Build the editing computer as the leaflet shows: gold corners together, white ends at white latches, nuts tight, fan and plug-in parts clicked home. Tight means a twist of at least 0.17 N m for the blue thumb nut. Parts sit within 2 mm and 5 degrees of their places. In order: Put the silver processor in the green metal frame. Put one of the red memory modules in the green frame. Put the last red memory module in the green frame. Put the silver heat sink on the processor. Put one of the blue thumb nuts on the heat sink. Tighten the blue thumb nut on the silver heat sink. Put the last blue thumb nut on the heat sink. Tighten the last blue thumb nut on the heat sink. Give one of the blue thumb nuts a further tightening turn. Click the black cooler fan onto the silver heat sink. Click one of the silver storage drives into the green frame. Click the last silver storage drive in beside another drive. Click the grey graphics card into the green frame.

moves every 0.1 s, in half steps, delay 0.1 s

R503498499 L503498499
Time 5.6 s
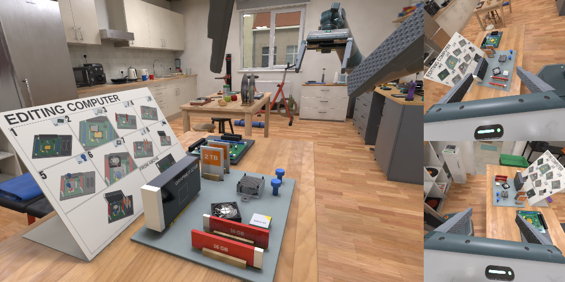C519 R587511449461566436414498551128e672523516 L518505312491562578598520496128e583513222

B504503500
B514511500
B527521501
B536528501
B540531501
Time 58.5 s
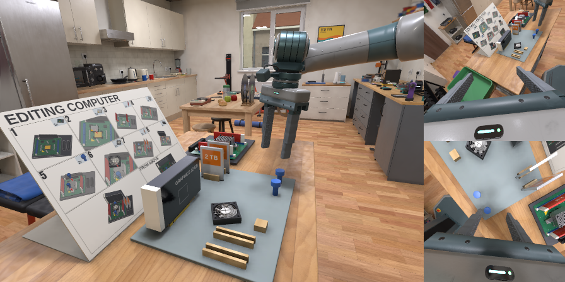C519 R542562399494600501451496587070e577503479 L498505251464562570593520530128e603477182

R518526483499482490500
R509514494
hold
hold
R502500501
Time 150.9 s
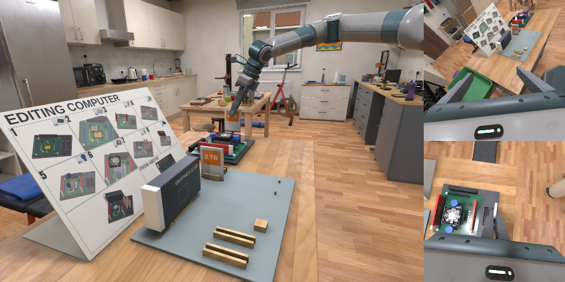C519 R519555492461590518541500591006e624473507 L498505252464562570593520530128e603477182

hold
R503502499
R503508499
R503518499
R503524499
R503528499
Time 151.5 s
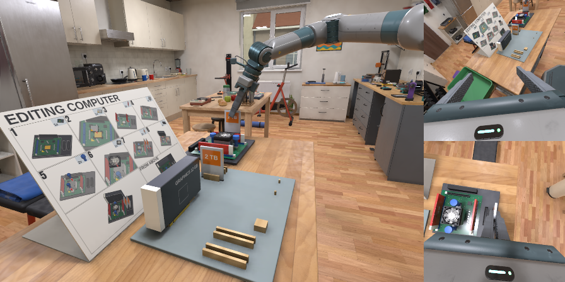C519 R519557492461590518541500591006e623474507 L498505252464562570593520530128e603477182

R502528501500498500500
R501530498
R500528500
R501522498
R503524499
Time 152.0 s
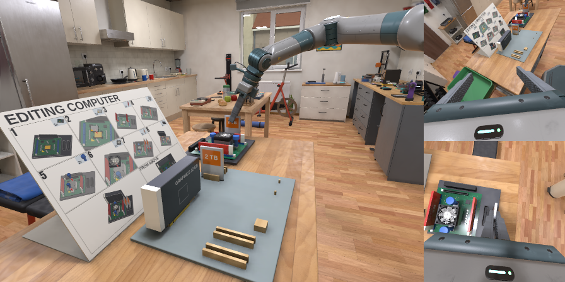C519 R519562492461590518540499592006e622476507 L498504252464562570593520530128e603477182

hold
hold
R502514501
R502504501
R502500501
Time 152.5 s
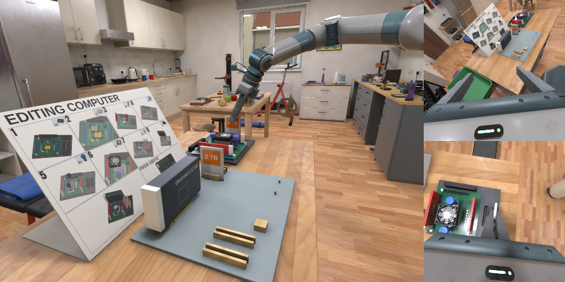C519 R519562492461590518540499592006e622476507 L498505251464562570593520530128e603478182

R501496498
R501494498
hold
hold
R503498499500500500500
hold
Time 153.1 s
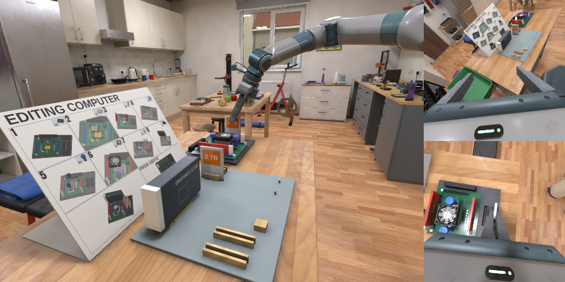C519 R519562492461590517540500592006e623476507 L498504252464562570593520530128e603477182

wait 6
R503498499500500500520
hold
R501496498
R500492500
R500486500
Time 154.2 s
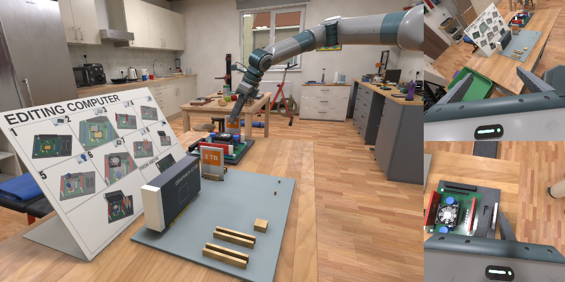C519 R519562492461590517540500592026e623476507 L498505252464562570593520530128e603477182

R502472501
R503456499
R502438494
R499420487
R493414467
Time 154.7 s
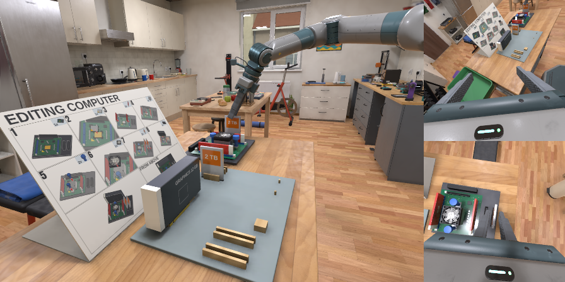C519 R519556492461590518540500592026e624475507 L498505252464562570593520530128e603477182

R486416444501500498500e469456485
R477430409
R470446379499500497500
R464464356496500500500e406458457
R462482340493500500500e396466450
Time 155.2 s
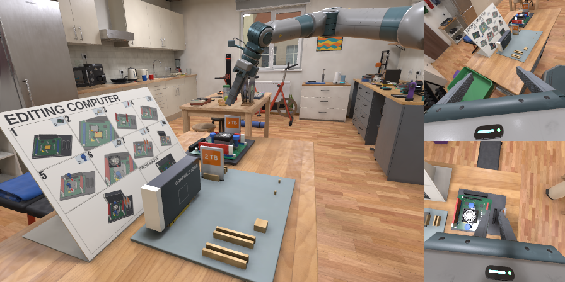C519 R515540479461590518540499592026e617467504 L498504252464562570593520530128e603478182

R459494334491498504500e393472444
R459502329489498502500e389478436
R459510329491498504500e388488431
R458514331492498502500e382488417
R459522334496500502500e378494405
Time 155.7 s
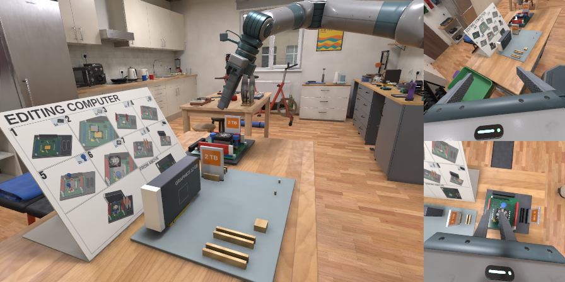C519 R507539445460591513540505592026e596461492 L498505252464562570593520530128e603477182

R460530339502500501500e376496393
R466540357506502499500
R470546379508502498500
R479544411508502498500
R488540438507500500500
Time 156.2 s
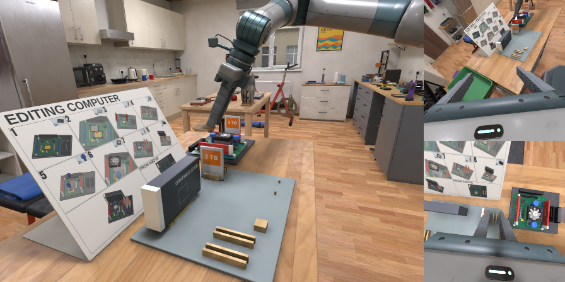C519 R498546413461591514541503591026e572460471 L498505251464562570593520530128e603477182

R495530466
R500518486
R500508496
hold
hold
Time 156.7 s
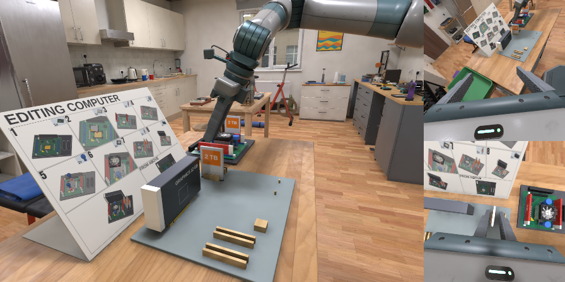C519 R496552405461590518541500591026e564464462 L498505252464562570593520530128e603477182

hold
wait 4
R505498503
hold
hold
R502498504
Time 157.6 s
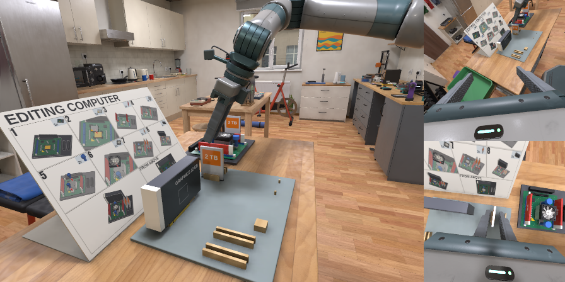C519 R497552405461590517541500591026e564464463 L498505252464562570593520530128e603477182

hold
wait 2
R502504501
R502508501
R502520501
R502528501500502500500e491514492
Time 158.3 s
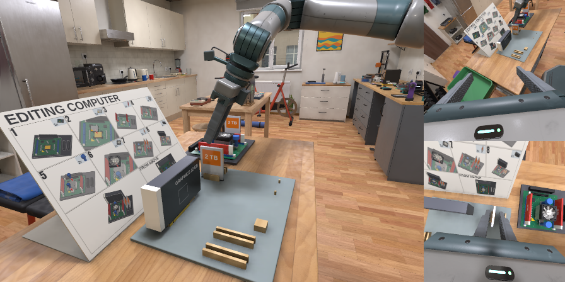C519 R497553405461590517541500591026e564464463 L498505252464562570593520530128e603477182

R502540501e487520487
R502544501
R502544501
R502538501
R503526502
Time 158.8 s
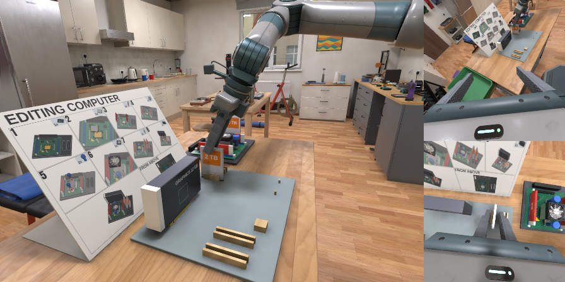C519 R496561405461591518541500591026e563468461 L498505251464562570593520530128e603477182

R503514502
R503506502
hold
hold
hold
R502498501501500503474
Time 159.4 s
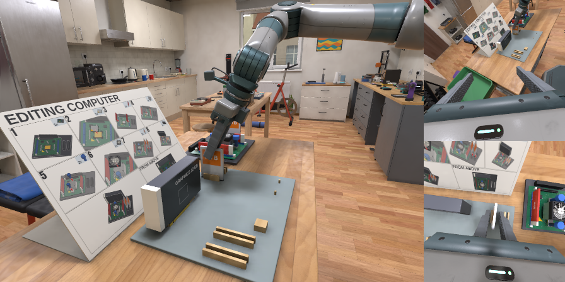C519 R496564405461590518541500591026e562471461 L498505252464562570593520530128e603477182

hold
hold
R503498502500500500500
hold
hold
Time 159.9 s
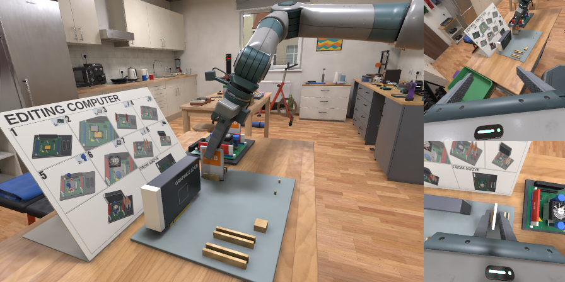C519 R496564405461590518541500591026e562471461 L498505252464562570593520530128e603477182

R502498501
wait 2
R502492501
R502484501
R503468502
R503452502
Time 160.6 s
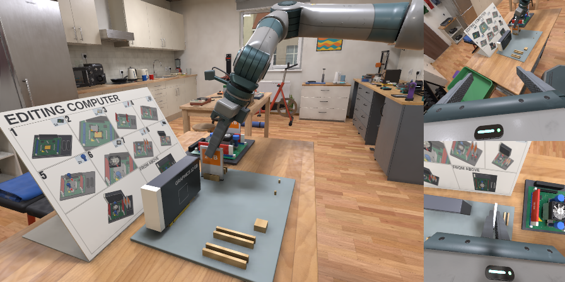C519 R496564405461590518541500591006e562470461 L498505252464562570593520530128e603477182

R506432509
R507418519497500501500e525452521
R512416541493498500500e545452545
R517422566490498501500
R527436595489498502500
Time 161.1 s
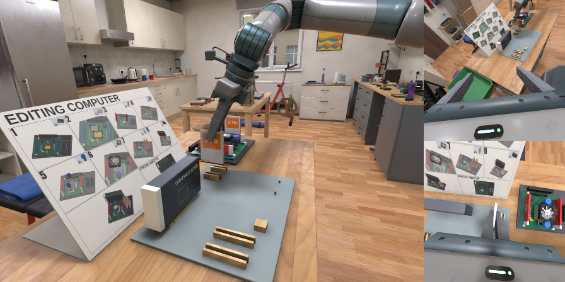C519 R497551407460590517541501591006e566463465 L498505251464562570593520530128e603477182

R532452620489498502500
R537468640e609504605
R539484651e610512596
R541496655503500499500e601510579
R542504657508500498500
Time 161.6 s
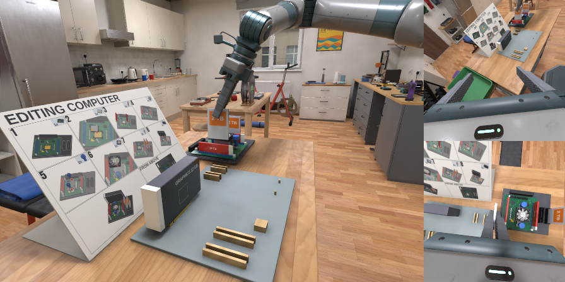C519 R503541431459591510540508592006e586461486 L498504252464562570593520530128e603477182

R544512658511502498500
R541516659511502498500
R540526656509502496500e585532549
R538534648e578530541
R534542626e565532532
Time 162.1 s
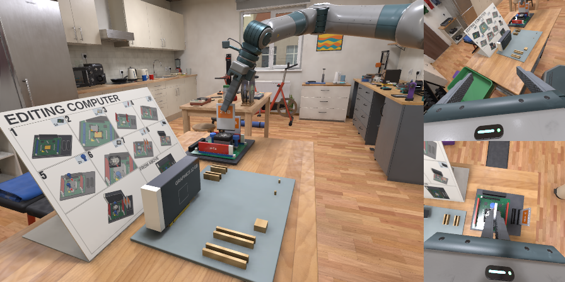C519 R510544464461591516540502592006e607466499 L498505252464562570593520530128e603477182

R529546604e555530526
R520542572502500501500
R513536546
R509524523
R505512510
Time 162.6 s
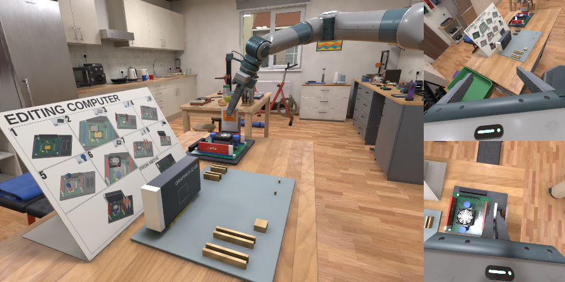C519 R515553484461591517540500592006e618472505 L498504252464562570593520530128e603478182

hold
R502500501
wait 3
R503498499
hold
R502498497
hold
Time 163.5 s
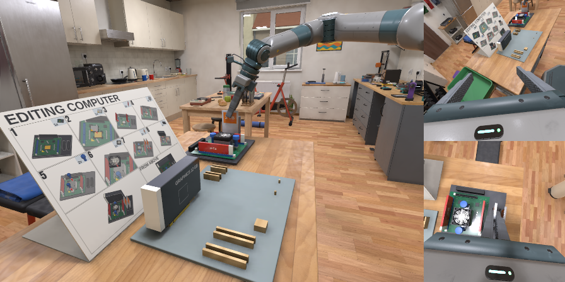C519 R516555485461591517540500592006e618473505 L498505252464562570593520530128e603478182

hold
hold
hold
R503502499
R502508501501500503500
R502516501
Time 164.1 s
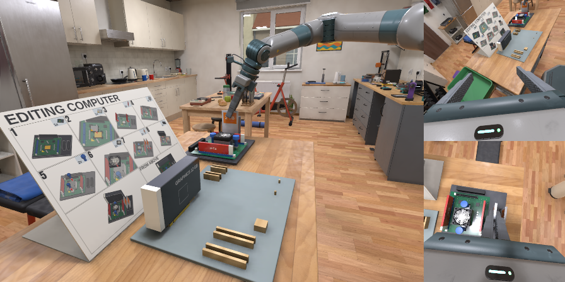C519 R516555485461591517540500592006e618473505 L498505252464562570593520530128e603478182

R502524501
R503528499
R503528499
R503528499
R503528499
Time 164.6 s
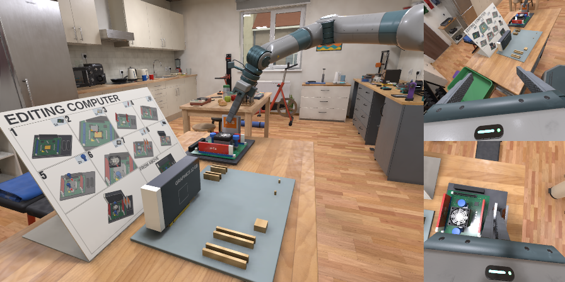C519 R516560485460590518540499591006e618475505 L498504252464562570593520530128e603478182

R501524498
R503522499
hold
hold
R503512499
